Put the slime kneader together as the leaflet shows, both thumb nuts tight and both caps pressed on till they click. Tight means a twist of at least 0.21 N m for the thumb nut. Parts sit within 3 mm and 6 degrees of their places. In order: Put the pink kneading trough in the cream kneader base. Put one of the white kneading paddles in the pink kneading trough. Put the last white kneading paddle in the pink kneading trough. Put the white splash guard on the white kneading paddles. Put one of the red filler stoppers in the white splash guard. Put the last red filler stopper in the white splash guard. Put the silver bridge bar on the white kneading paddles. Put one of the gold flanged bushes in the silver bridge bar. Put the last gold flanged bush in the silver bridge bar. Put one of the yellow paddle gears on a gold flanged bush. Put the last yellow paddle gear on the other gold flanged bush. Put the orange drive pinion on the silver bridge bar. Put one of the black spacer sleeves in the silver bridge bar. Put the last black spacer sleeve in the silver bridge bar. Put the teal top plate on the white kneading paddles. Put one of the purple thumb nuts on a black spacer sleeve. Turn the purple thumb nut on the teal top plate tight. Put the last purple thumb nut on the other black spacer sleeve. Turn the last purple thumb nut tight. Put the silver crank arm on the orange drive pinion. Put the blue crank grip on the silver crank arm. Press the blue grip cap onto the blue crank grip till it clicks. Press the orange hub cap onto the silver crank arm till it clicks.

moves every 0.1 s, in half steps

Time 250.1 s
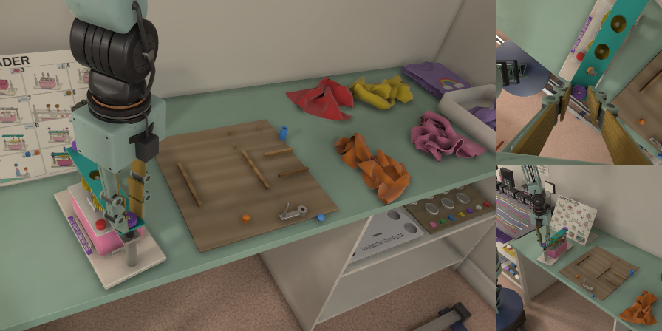C541 R465652379500600500545500589034e453454348

R500500500500416500500
R500500500500414500500
R500500500500414500500
R500500500500414500500
R500500500500414500500
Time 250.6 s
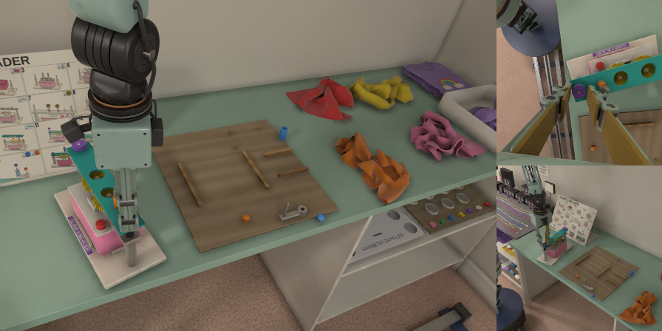C541 R465652379500600500470500595034e453454348

R500500500500416500466
R500500500500436500500
R500500500500470500500
hold
hold
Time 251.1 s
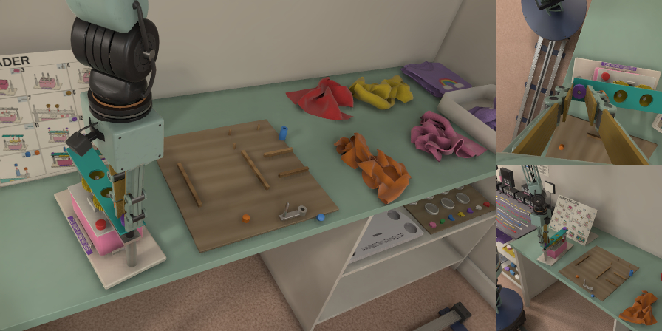C541 R465652379500600500438500578027e453454348

R500500500500522500500
R500500500500554500500
R500500500500576500500
R500500500500582500500
R500500500500584500500
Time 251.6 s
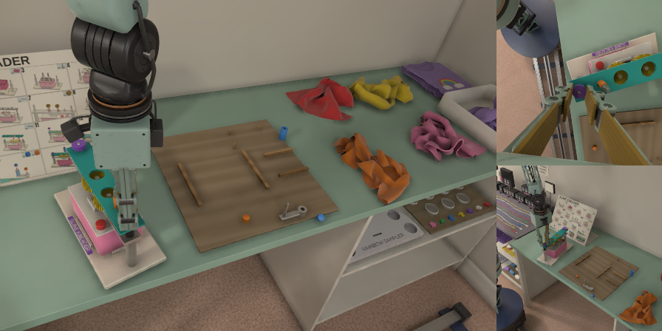C541 R465652379500600500487500599027e453454348

R500500500500584500500
R500500500500584500500
R500500500500584500500
R500500500500584500500
R500500500500584500500
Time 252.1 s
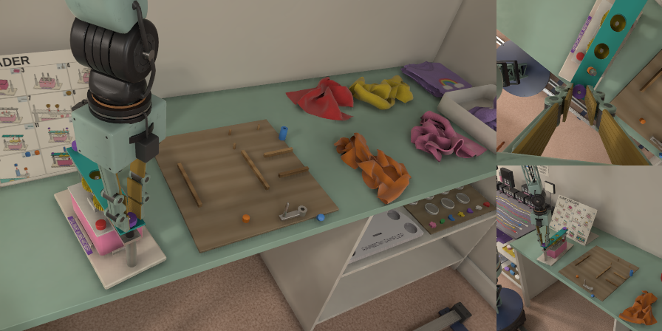C541 R465652378500600500559500581027e453454348

R501500502500584500500
R501500502500584500500
R501500502500582500500
R501500502500582500500
R501500502500584500500
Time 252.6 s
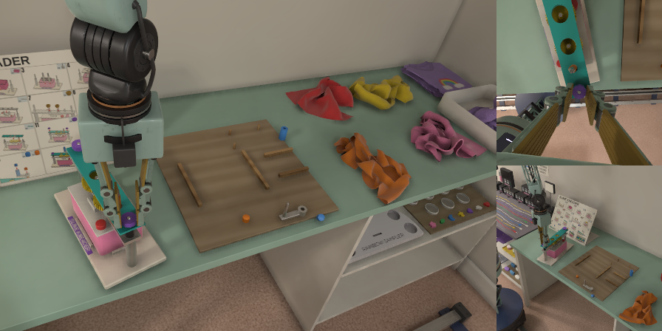C541 R465652378500600500598500519027e453454348

R501500502500584500500
R501500502500584500500
R501500502500584500500
R501500502502584499500
R501498502502584499500
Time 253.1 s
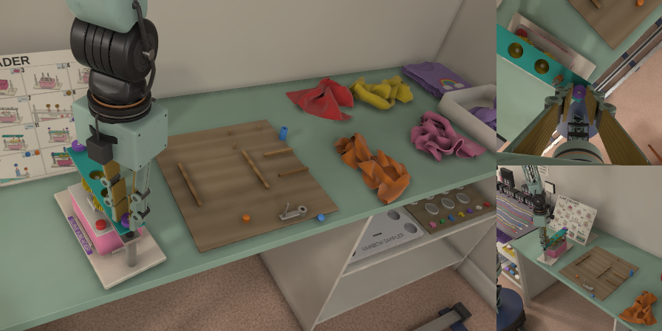C541 R465652378500600500585500447027e453454348

R501498502500584500500
R501498502500584500500
R501498502500582500500
R503498501502582499500
R503498501500584500500
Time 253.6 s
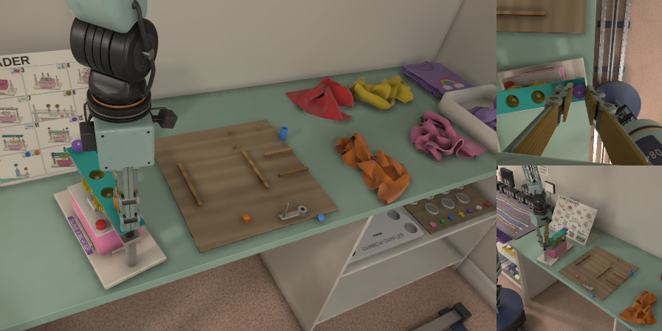C541 R465652379500600500526500403027e453454348

R500498500500578500500
R500498500499564498500
R502498499500552500500
R502498499501548502500
R502498499500548500500
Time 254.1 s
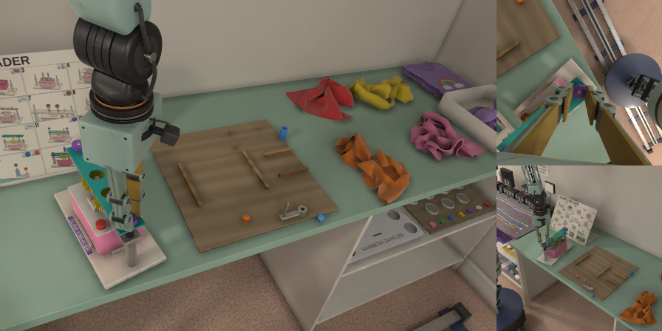C541 R465652379498600501474500403027e454454348

R502498499499548496500
R500498500499548496500
R500498500503548501500
R500498500503550501500
R501498502498550501500
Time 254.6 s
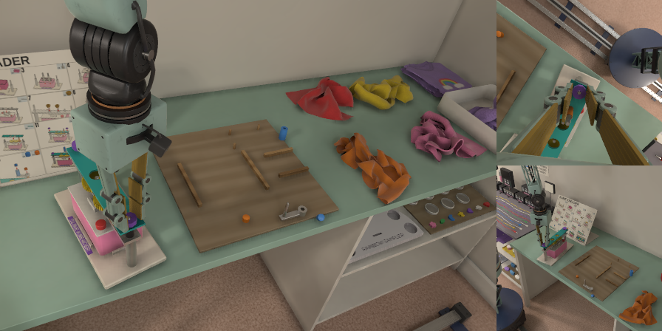C541 R465652378500600500437500422029e453454348

R501500502498542501500
hold
R500500500504508499500
hold
hold
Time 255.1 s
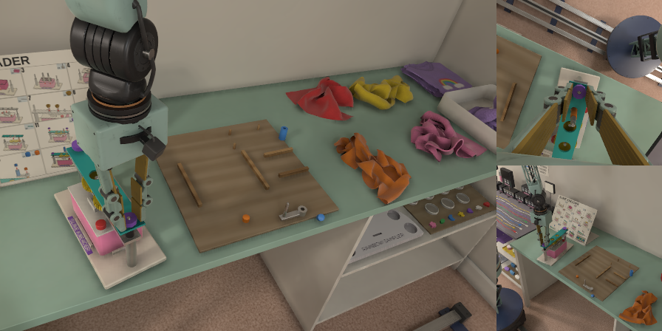C541 R465652378501600499427500432029e453454348

hold
R500500500501500502510
R500500500500500500508
hold
hold
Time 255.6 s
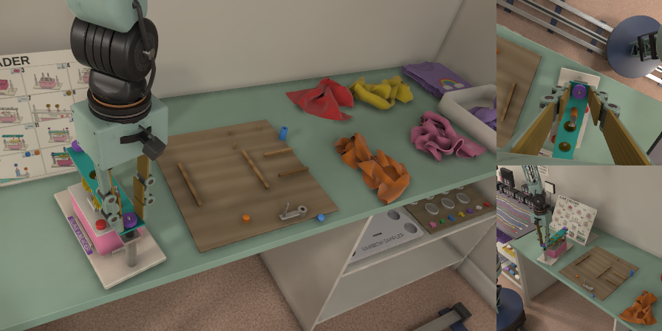C541 R465652379500600500427500432037e453454348

R500494500
R500484500
R508472503500498500500
R524468512500494500500
R550470526500486500500
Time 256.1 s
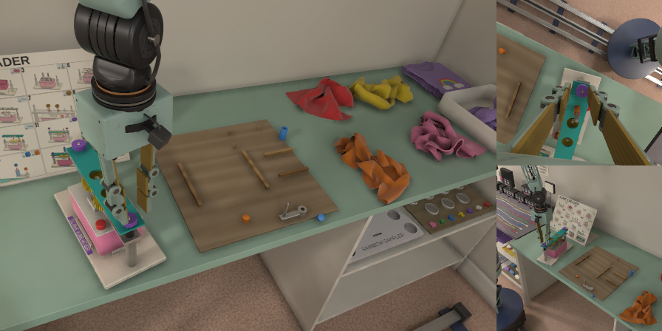C541 R468646380500600500429500430037e452451344

R580474542500476500500
R606482554500468500500
R620490561500460500500
R624498562499456498500
R624504562501456497500
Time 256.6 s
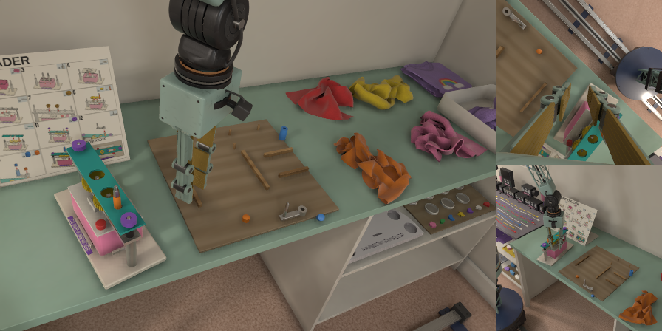C541 R496643394498600499455498410037e466455344

R624510562500458496500
R625514564502456495500
R623520564502456495500
R624526562502456495500
R622534561502456495500
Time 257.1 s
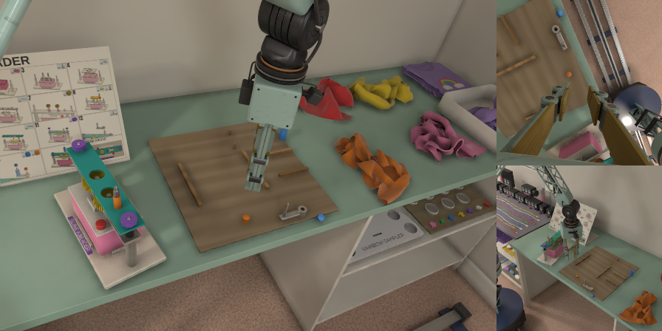C541 R527647410497600498493498400037e484467352

R620542561504456494500
R618552558504456494500
R614564557504456494500
R601574551504458494500
R583586543504462494500
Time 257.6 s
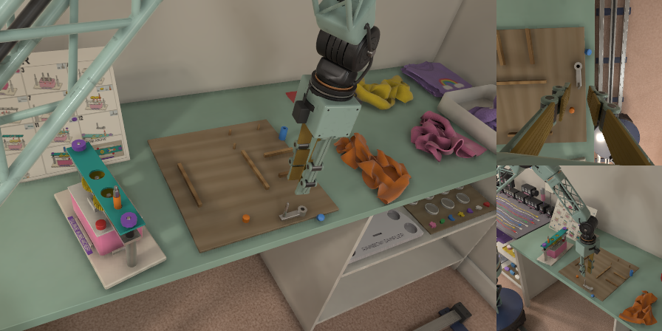C541 R555661424497600498531499405037e504487364

R562588532504470494500
R538584520504480494500
R517566511504488494500
R504546505
R501526502
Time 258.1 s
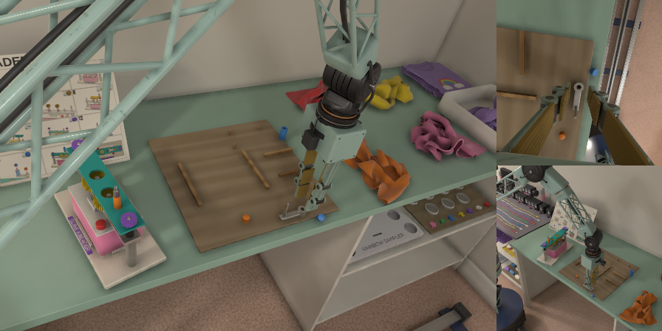C541 R563678427499600499544500410037e513503371

R498510501
hold
hold
hold
R500510500
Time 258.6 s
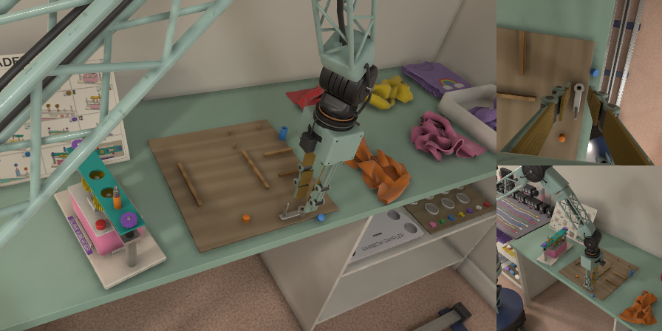C541 R562679427500600500544500410037e513503371

R498520501
R498534501
R498540501
R501536502
R501524502
